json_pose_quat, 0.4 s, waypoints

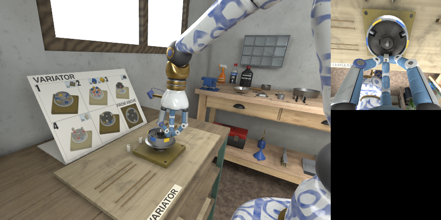R 461 -80 102, 2 2 -100, -45 -89 -3, 5, tips 0 -13 146, 11 8 146, -5 3 142. Base. Camera 218 374 356, 49 -81 -32, -85 -53 5
{"arm": {"position": [0.461, -0.080, 0.102], "rotation": [0.014, -0.973, 0.232, -0.008], "gripper": 0.005, "thumb": [0.000, -0.013, 0.146], "index": [0.011, 0.008, 0.146], "middle": [-0.005, 0.003, 0.142]}, "base": [0.000, 0.000, 0.000]}

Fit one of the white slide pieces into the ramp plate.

{"arm": {"position": [0.461, -0.080, 0.103], "gripper": 0.006, "thumb": [0.000, -0.014, 0.146], "index": [0.012, 0.008, 0.146], "middle": [-0.006, 0.004, 0.142]}}
